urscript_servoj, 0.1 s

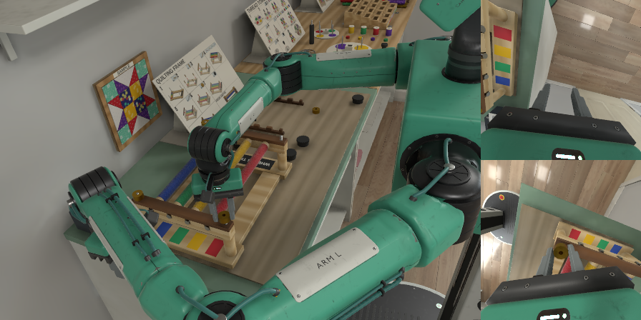R joints 87 -8 -87 78 -93 93 150, 511 197 991, -1 0 -100, 90 44 -1, 29. L joints 88 56 -84 87 89 -94 -149, 643 400 1012, 0 -1 -100, -1 100 -1, 44. Torso joints 644. Base. Camera 159 780 1677, 35 -71 -61, -92 -37 -10
servoj([1.5173, -0.1442, -1.5127, 1.3597, -1.6269, 1.6205, 2.6187]) # right
rq_move(188) # right
servoj([1.5396, 0.9789, -1.4745, 1.5159, 1.5503, -1.6336, -2.5931]) # left
rq_move(154) # left
set_torso([0.644])
set_base([0.000, 0.000, 0.0000])

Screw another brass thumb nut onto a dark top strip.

servoj([1.5040, -0.1428, -1.5259, 1.3570, -1.6374, 1.6087, 2.6148]) # right
rq_move(255) # right
servoj([1.5388, 0.9766, -1.4750, 1.5107, 1.5502, -1.6333, -2.5958]) # left
set_base([0.000, 0.000, 0.0001])
